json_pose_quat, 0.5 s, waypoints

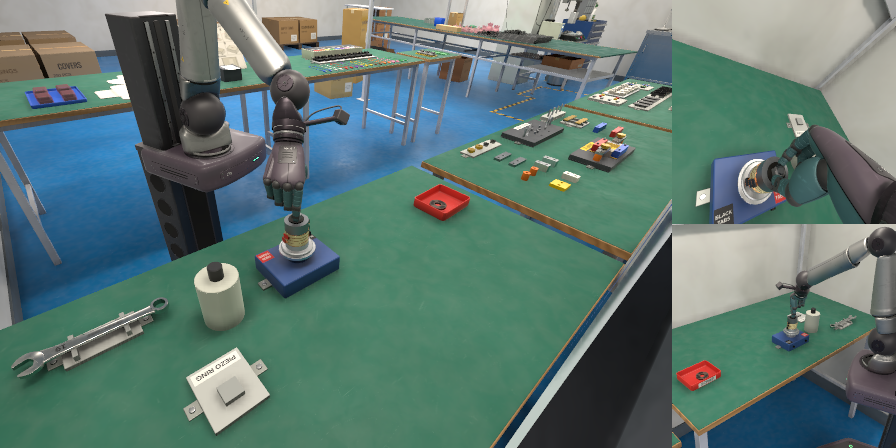R 485 -193 155, 0 1 -100, 47 -88 -1, 6, tips 16 32 124, 16 61 126, 7 45 63, -10 42 56, -22 41 51. Base. Camera 810 -679 542, -35 74 -58, 89 46 4
{"arm": {"position": [0.485, -0.193, 0.155], "rotation": [0.003, -0.971, -0.240, -0.002], "gripper": 0.006, "thumb": [0.016, 0.032, 0.124], "index": [0.016, 0.061, 0.126], "middle": [0.007, 0.045, 0.063], "ring": [-0.010, 0.042, 0.056], "little": [-0.022, 0.041, 0.051]}, "base": [0.000, 0.000, 0.000]}

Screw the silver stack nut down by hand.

{"arm": {"position": [0.486, -0.193, 0.155], "rotation": [0.000, -0.926, 0.378, 0.000], "gripper": 0.000, "thumb": [0.018, 0.048, 0.119], "index": [0.019, 0.044, 0.120], "middle": [0.007, 0.044, 0.064], "ring": [-0.010, 0.042, 0.057], "little": [-0.021, 0.041, 0.052]}}
